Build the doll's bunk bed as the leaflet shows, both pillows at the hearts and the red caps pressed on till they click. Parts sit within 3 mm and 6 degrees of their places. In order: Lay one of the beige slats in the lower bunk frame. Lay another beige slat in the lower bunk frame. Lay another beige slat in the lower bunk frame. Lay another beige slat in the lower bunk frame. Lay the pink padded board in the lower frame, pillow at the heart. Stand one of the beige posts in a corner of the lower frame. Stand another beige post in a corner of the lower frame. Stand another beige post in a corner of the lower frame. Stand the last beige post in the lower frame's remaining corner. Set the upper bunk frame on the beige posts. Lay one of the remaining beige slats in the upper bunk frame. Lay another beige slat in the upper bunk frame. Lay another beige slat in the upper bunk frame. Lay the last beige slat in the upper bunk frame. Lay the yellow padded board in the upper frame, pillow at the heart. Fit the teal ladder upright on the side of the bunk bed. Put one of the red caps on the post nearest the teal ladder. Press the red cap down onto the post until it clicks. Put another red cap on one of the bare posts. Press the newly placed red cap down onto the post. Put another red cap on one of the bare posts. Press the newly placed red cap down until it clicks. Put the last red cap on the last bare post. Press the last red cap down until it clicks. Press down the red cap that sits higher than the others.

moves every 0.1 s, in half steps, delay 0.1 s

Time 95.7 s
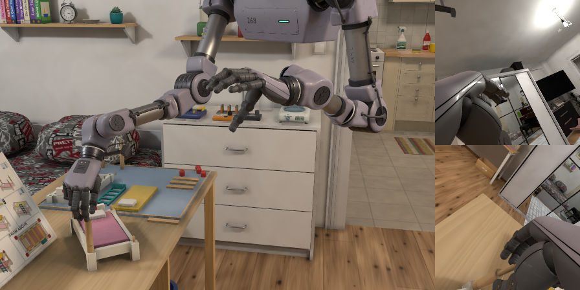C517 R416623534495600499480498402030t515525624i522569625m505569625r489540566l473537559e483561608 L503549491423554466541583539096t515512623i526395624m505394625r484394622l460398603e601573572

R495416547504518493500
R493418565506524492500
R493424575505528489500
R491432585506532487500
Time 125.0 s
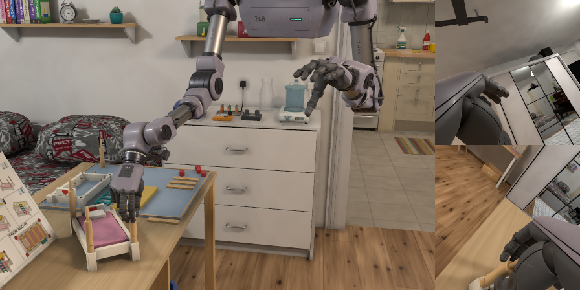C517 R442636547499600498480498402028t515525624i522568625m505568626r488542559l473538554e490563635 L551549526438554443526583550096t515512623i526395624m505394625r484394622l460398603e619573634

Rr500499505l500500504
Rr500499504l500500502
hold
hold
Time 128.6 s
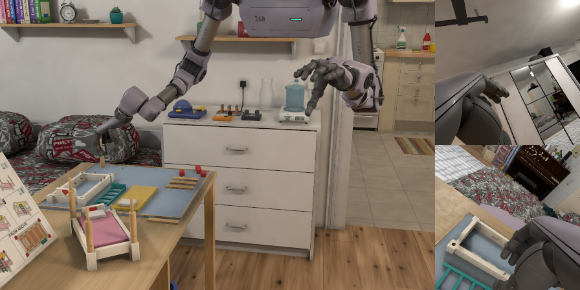C517 R400626658499600499404499528031t515524624i523570625m505569626r489540566l473538559e474560715 L551549526438554443526583550096t515512623i526395624m505394625r484394622l460398603e619573634

R478504562502526501500
R483504547502520501500
R491502525501512498500
R495500511
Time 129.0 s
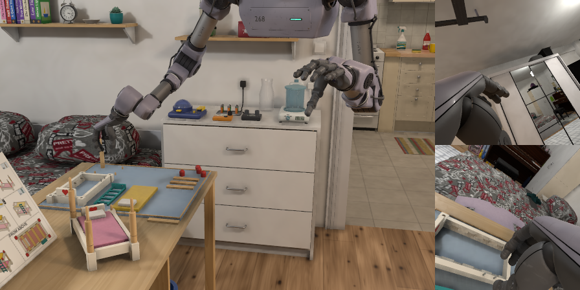C517 R396626670499600500411499545031t515524624i523570625m505569626r489540566l473538559e468554721 L551549526438554443526583550096t515512623i526395624m505394625r484394622l460398603e619573634

hold
hold
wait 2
B504498495
B512491480
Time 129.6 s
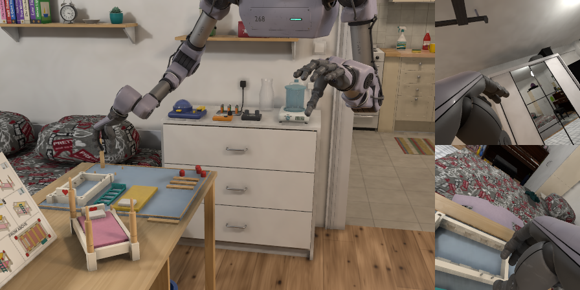C517 R395626671499600500411500545031t515524624i523570625m505569626r489540566l473538559e468554721 L551549526438554443526583550096t515512623i526395624m505394625r484394622l460398603e619573634

B523483462
B530477451
B530477451
B523482463
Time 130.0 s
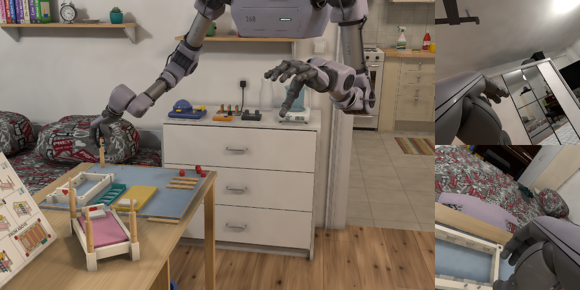C517 R388626681499600500415499553031t515524624i523570625m505569626r489540566l473538559e465554725 L530549523433554449530583547096t515512623i526395624m505394625r484394622l460398603e607573625

B512492481
hold
hold
hold
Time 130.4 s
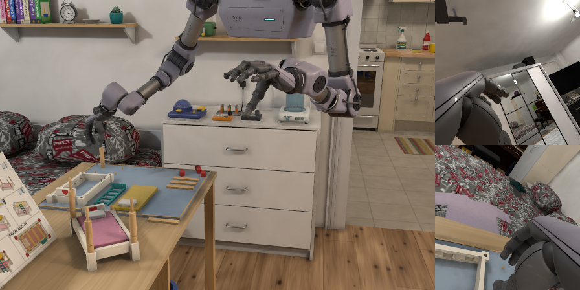C517 R383626689500600500419500559031t515524624i523570625m505569626r489540566l473538559e462554728 L513549522430554454534583545096t515512623i526395624m505394625r484394622l460398603e597573618

hold
hold
hold
R497496522500508500500
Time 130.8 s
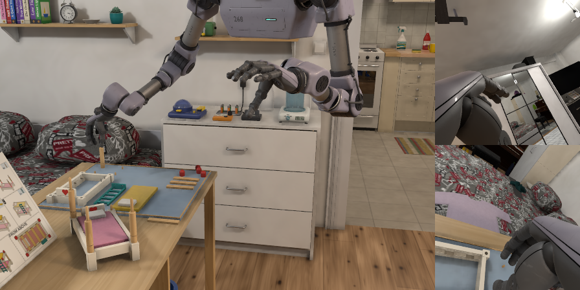C517 R383626689499600500419500559031t515524624i523570625m505569626r489540566l473538559e463554728 L514549522430554454534583545096t515512623i526395624m505394625r484394622l460398603e598573618

R492492548500518500500
R487490573500528500500
R485488584500532500500
R485488591500536500500
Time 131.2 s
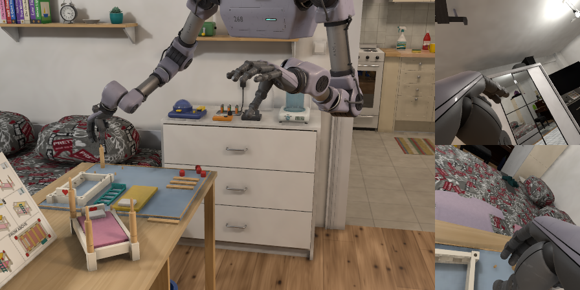C517 R382625700499600500428500570031t515524624i523570625m505569626r489540566l473538559e457545734 L514549522430554454534583545096t515512623i526395624m505394625r484394622l460398603e598573618

R485488591501536498500
R484492593501536498500
R483496590501536498500
R485508584500534500500
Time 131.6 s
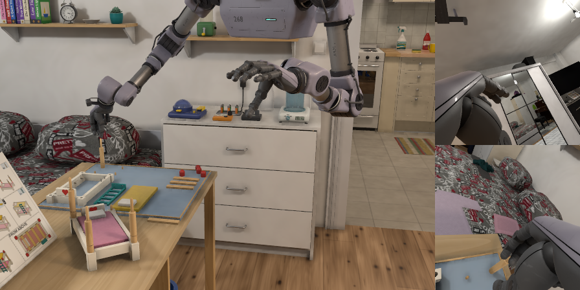C517 R379623716500600500445500584031t515524624i523570625m505569626r489540566l473538559e451535739 L514549522430554454534583545096t515512623i526395624m505394625r484394622l460398603e598573618

R486520575500530500500
R491530554500522500500
R494532534501516498500
R496520517
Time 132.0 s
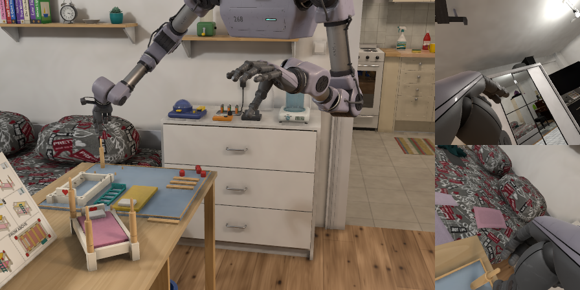C517 R375627733500600499466501594031t515524624i523570625m505569626r489540566l473538559e449537736 L514549522430554454534583545096t515512623i526395624m505394625r484394622l460398603e598573618

hold
hold
hold
hold
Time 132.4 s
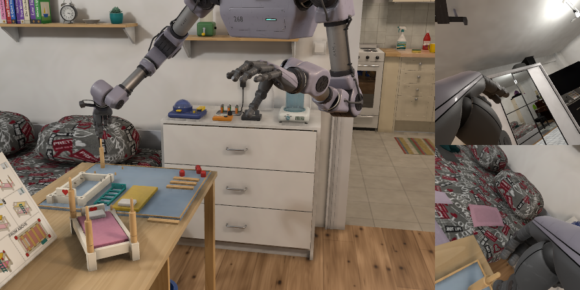C517 R375629734500600500468500595031t515524624i523570625m505569626r489540566l473538559e449538736 L514549522430554454534583545096t515512623i526395624m505394625r484394622l460398603e598573618

hold
R503500499
hold
hold
hold
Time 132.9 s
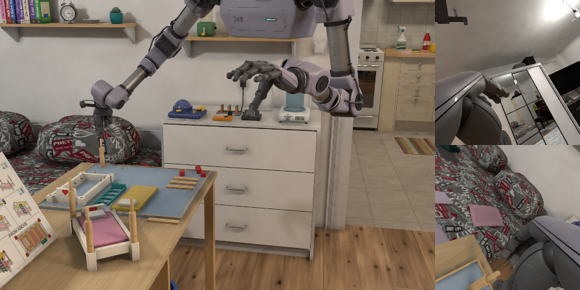C517 R375629734500600500468500595031t515524624i523570625m505569626r489540566l473538559e450538736 L514549522430554454534583545096t515512623i526395624m505394625r484394622l460398603e598573618

R499524502
R496548502499502502500
R499566497
R498564499
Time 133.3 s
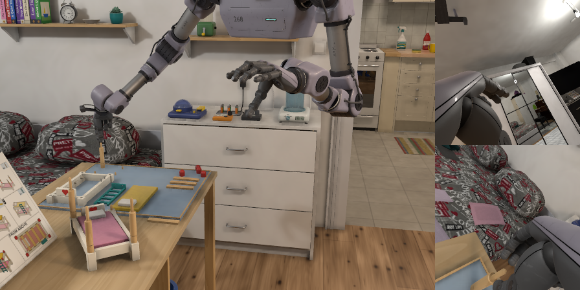C517 R375635734500600500469500595031t515524624i523570625m505569626r489540566l473538559e451543732 L514549522430554454534583545096t515512623i526395624m505394625r484394622l460398603e598573618

R500558500
R501546498
R501526498
hold
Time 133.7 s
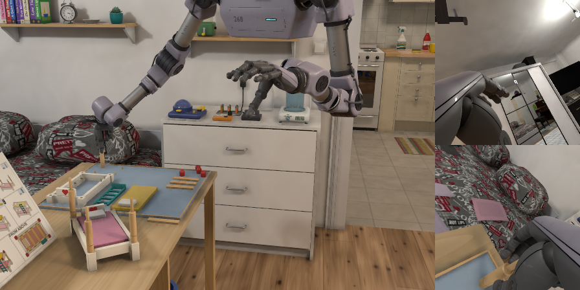C517 R375647734500600499469501595031t515524624i523570625m505569626r489540566l473538559e453554719 L514549522430554454534583545096t515512623i526395624m505394625r484394622l460398603e598573618

R499500502
hold
Rt500502500i500498500m500497500
Rt500505500i499495500m500494500
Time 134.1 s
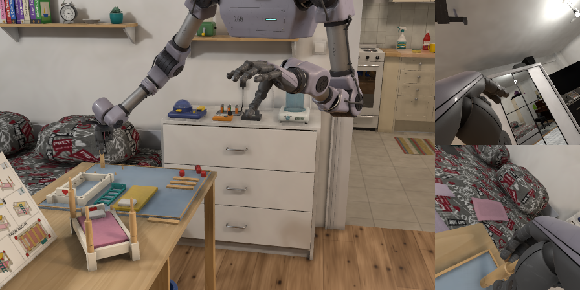C517 R375647734500600500469500595031t515524624i523570625m505569626r489540566l473538559e453554719 L514549522430554454534583545096t515512623i526395624m505394625r484394622l460398603e598573618

hold
Rt500505500i499494500m500494500
Rt500504500i499494500m500494500
Rt500504500i499494500m500494500
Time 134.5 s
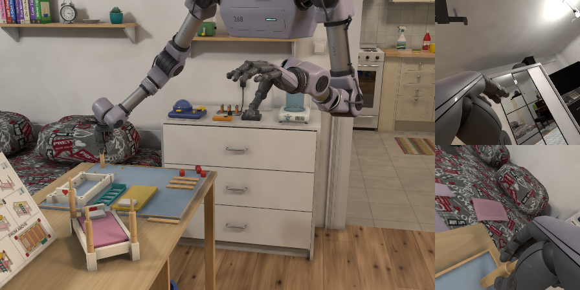C517 R375647734500600500469500595019t515529624i522564626m505562626r489540566l473538559e453554719 L514549522430554454534583545096t515512623i526395624m505394625r484394622l460398603e598573618

Rt500504500i499494500m500494499
Rt500499500i499494500m500499499
Ri499494500
Rt501508498i500497498m500496498
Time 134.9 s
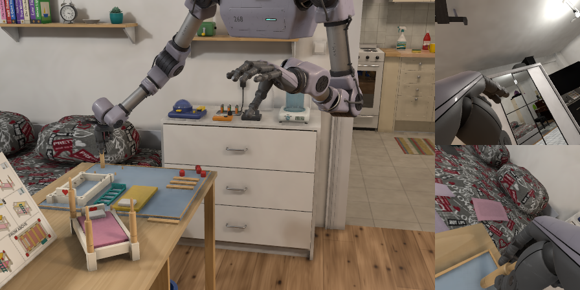C517 R375647734500600500469500595014t515529625i521557626m505558625r489540566l473538559e453554719 L514549522430554454534583545096t515512623i526395624m505394625r484394622l460398603e598573618

Rt502515496i500496498m500493498r500500497l500500498
Rt501512497i500499498m500495498
Rt501511497i500497499m500494498r500500497l500500497
Rt500512497i500495498m500493497r500500497
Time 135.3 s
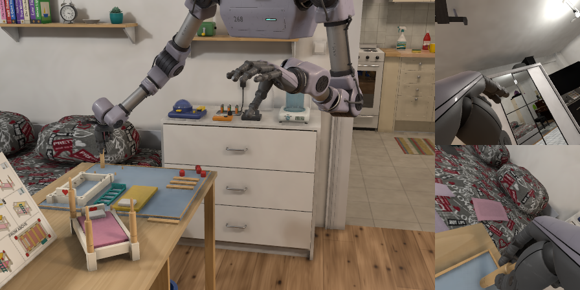C517 R375647734500600500469500595011t515532624i521557625m505558626r489540563l473538557e453554719 L514549522430554454534583545096t515512623i526395624m505394625r484394622l460398603e598573618

Rl500500498
Rm500492497r500500497l500500498
Rr500501497l500500498
R500498500l500501498
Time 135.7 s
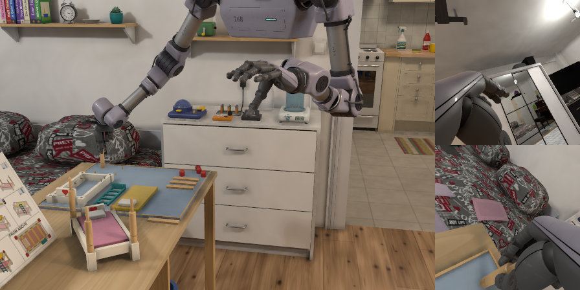C517 R375647734500600500469500595010t515532624i521557625m505558626r489541560l473538555e453554719 L514549522430554454534583545096t515512623i526395624m505394625r484394622l460398603e598573618

R500484500r500501497l500501498
R502468497500498500500
R506462477500488500500
R514468454500480500500t501514495i500495498m500491496r500501499l500501498
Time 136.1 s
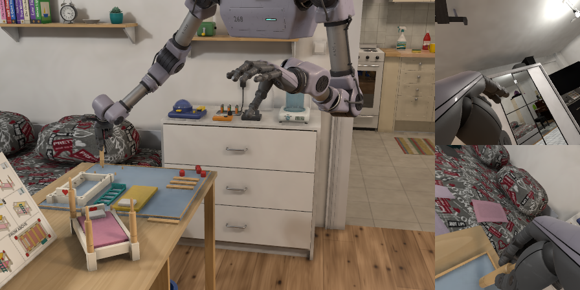C517 R375641732499600500466500594010t515532625i521557625m505558626r488542557l473539552e454551725 L514549523430554454534583545096t515512623i526395624m505394625r484394622l460398603e598573618

R520476430500470500500t501516495i500494498m500490495
R525482416498462499500t501518494i499493498
R527486410498460499500
R527486410498460499500
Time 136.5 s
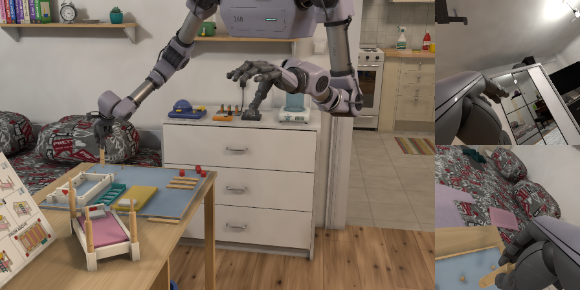C517 R380637716500600500444500583010t515533624i521557625m505558626r488543556l472540551e459550730 L514549522430554454534583545096t515512623i526395624m505394625r484394622l460398603e598573618

R525486408500458500500t501517494
R525486411500458500500
R525486411498460499500
R527486410498460499500
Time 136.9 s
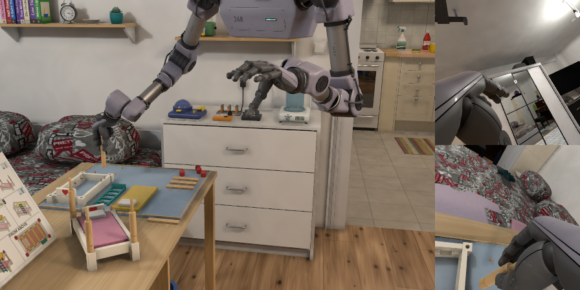C517 R386634698500600500422500563009t515533624i521557625m505558626r488543556l472540551e465553729 L514549522430554454534583545096t515512623i526395624m505394625r484394622l460398603e598573618

R525486408500460500500t500515496i500494498
R525486411500460500500t500513496i500495498
R525484408497460501500t500511497m500491496
R525486411497460501500t500513496
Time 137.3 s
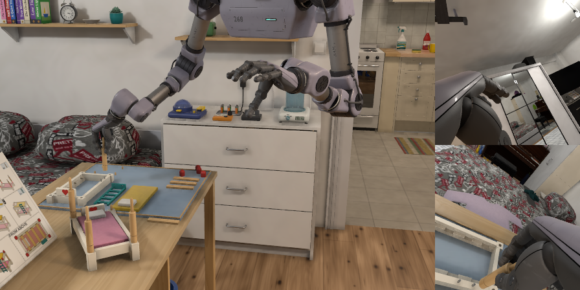C517 R391631681500600500409500541010t515532624i521557625m505558626r488543556l472540551e470558726 L514549522430554454534583545096t515512623i526395624m505394625r484394622l460398603e598573618

R524488413500462500500
R524492413500462500500t500512497i500496499
R524494413498462499500
R525498416498462499500t500513496
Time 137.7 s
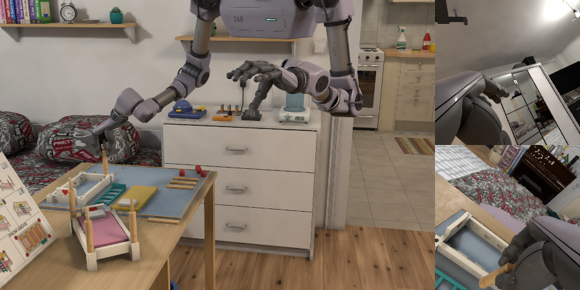C517 R397629661500600500401500512010t515532625i521557625m505558626r488543556l472540551e479565716 L514549522430554454534583545096t515512623i526395624m505394625r484394622l460398603e598573618

R524498417500462500500t500512496
R523500419500464500500
R523500419498464499500
R525500416498462499500
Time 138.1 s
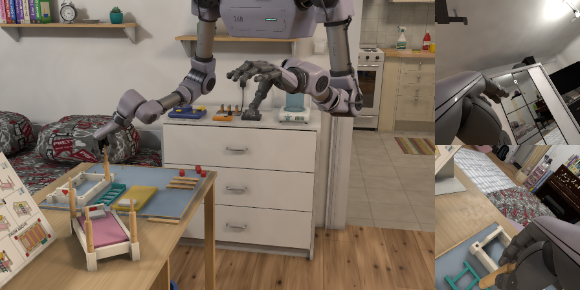C517 R401629646500600501401500488010t515532624i521557625m505558626r488543556l472540551e483569708 L514549522430554454534583545096t515512623i526395624m505394625r484394622l460398603e598573618

R523500419497462501500t500513496m500491495
R523500419499464502500t500512496
R523500419500464500500t500514496m500490495
R524500417498464499500t500512497m500491496
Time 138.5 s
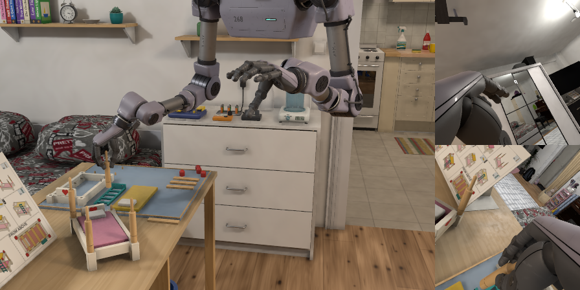C517 R407629627500600500409500459010t515532624i521557625m505557625r488543556l472540551e488574693 L514549522430554454534583545096t515512623i526395624m505394625r484394622l460398603e598573618

R523500419498462499500t500513496
R523498419500464500500t501515495i500495498m500490495
R523498419500464500500t501517495i500494498m500489495
R522500423500466500500t501515496i500495498m500490495
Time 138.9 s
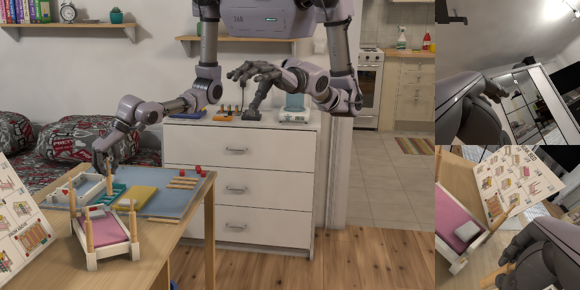C517 R411629612500600500420500439010t515532624i521556625m505558625r488543556l472540551e489575684 L514549522430554454534583545096t515512623i526395624m505394625r484394622l460398603e598573618

R518500437498472499500t500513496i500496498
R513500451498478499500t500512497i500497499m500491496
R507500476500488500500t500513496i500496499m500490495
Rt500512496i500497499m500491495
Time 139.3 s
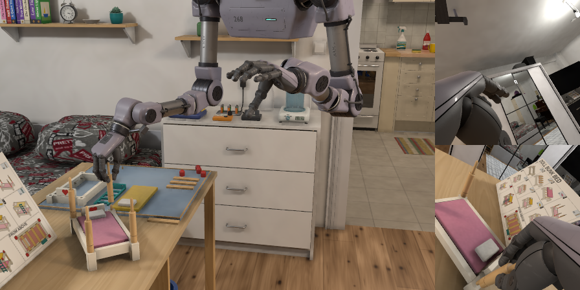C517 R415629600500600500434500425010t515532625i521557625m505558625r488543556l472540551e489575673 L514549522430554454534583545096t515512623i526395624m505394625r484394622l460398603e598573618

R502500501
R502500501498500499500
hold
hold
